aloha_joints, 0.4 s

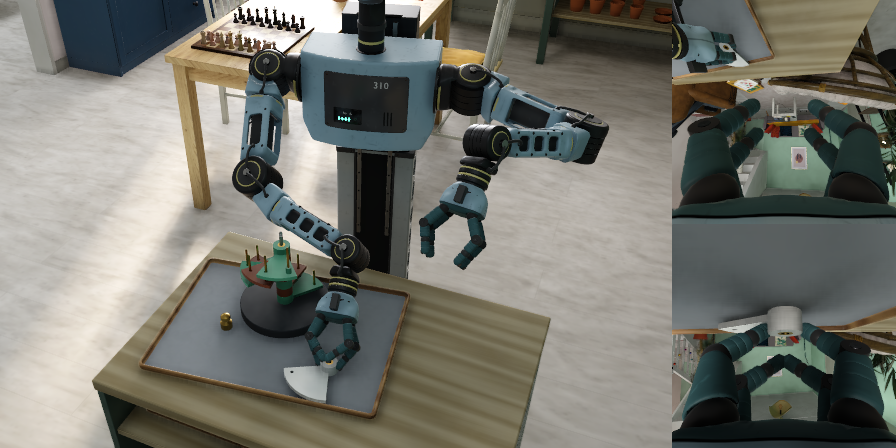R joints 53 2 -73 65 -4 -65 -12, 653 19 843, 83 -6 -56, 8 100 2, 26, tips 19 -19 129, 19 22 130, -19 5 125, -19 -5 125. L joints 74 65 -60 115 69 -67 -61, 572 224 1076, 66 -24 -71, 34 94 0, 49, tips 18 32 131, 19 -32 131, -19 -32 131, -19 32 131. Torso joints 679. Base. Camera 1602 237 1889, -79 -16 -59, -20 98 -1
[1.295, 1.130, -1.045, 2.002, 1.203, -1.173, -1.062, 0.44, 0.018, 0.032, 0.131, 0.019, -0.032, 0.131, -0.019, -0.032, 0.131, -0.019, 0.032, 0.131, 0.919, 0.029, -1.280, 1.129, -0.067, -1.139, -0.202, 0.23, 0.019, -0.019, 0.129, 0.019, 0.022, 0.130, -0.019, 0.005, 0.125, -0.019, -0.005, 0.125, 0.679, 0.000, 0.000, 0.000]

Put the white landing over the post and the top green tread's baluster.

[1.296, 1.130, -1.045, 2.004, 1.203, -1.174, -1.061, 0.43, 0.019, 0.033, 0.131, 0.019, -0.032, 0.131, -0.019, -0.032, 0.131, -0.019, 0.032, 0.131, 0.991, 0.106, -1.253, 1.303, 0.046, -1.217, -0.312, 0.10, 0.019, 0.012, 0.113, 0.019, -0.025, 0.098, -0.019, -0.022, 0.104, -0.019, 0.022, 0.104, 0.679, 0.000, 0.000, 0.000]
